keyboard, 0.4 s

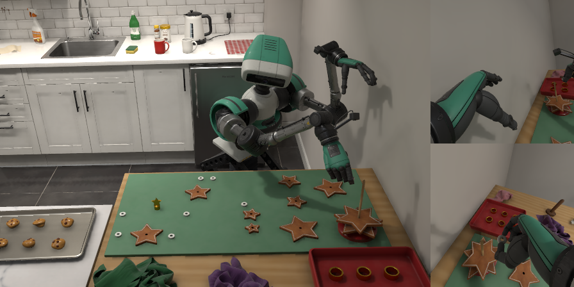R 414 864 1283, 42 91 -2, -7 0 -100, 8, tips 18 31 106, 18 63 107, 6 44 67, -10 41 60, -21 41 54. L 516 702 1675, 9 77 -63, -64 53 55, 96, tips 15 12 123, 21 -106 124, 4 -106 125, -12 -107 122, -28 -104 102. Base. Camera 1093, -1 49 87, 100 3 0

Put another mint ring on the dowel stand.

R> d19 r1 w2 q2 x3 thumb 0 -1 0 index -1 1 1 middle 0 1 -2 ring 0 0 -1 little 0 0 -1
